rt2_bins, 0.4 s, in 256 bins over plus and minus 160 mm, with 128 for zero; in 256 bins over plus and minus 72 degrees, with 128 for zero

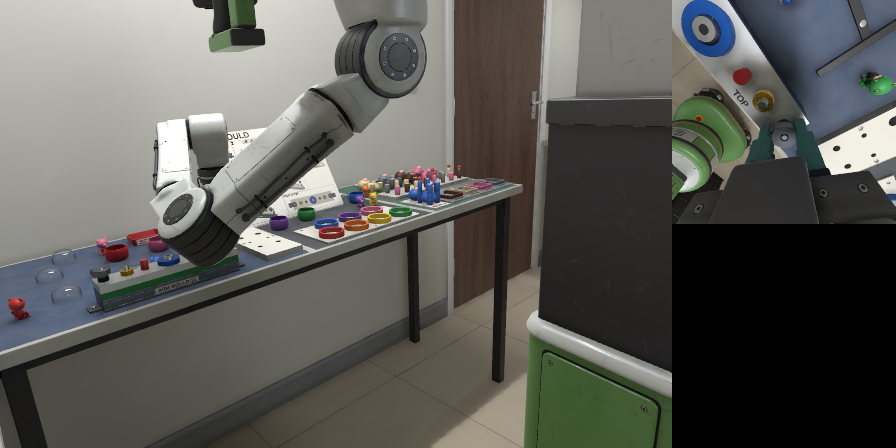R 693 168 876, 0 0 -100, 96 -27 0, 29. Base. Camera -286 469 1171, 82 -50 -27, -53 -85 -7

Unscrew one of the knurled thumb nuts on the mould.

0 128 128 128 128 128 205 136 128 128 128
